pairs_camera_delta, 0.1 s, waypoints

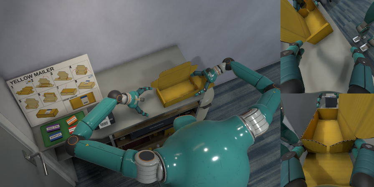R 297 -45 1668, -85 51 15, -42 -81 40, 104, tips 0 -59 147, 12 63 147, -12 62 147. L 38 43 1572, 68 10 72, -10 99 -5, 126, tips 0 72 146, 12 -71 147, -12 -71 147. Base. Camera 2332, -4 -47 -88

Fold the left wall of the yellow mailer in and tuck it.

R: position x=+0 y=+1 z=+0 rotation rx=-0.1 ry=-0.4 rz=+0.3 grip=-14 thumb thumb_x=+0 thumb_y=+28 thumb_z=+0 index index_x=+0 index_y=-23 index_z=+2 middle middle_x=+0 middle_y=-22 middle_z=+2 | L: position x=+1 y=+0 z=+2 rotation rx=-2.3 ry=+1.1 rz=-3.5 grip=+1 thumb thumb_x=+0 thumb_y=-1 thumb_z=+0 index index_x=+0 index_y=+0 index_z=+0 middle middle_x=+0 middle_y=+1 middle_z=+0 | base forward=-1 left=+0 turn_left=+0.0
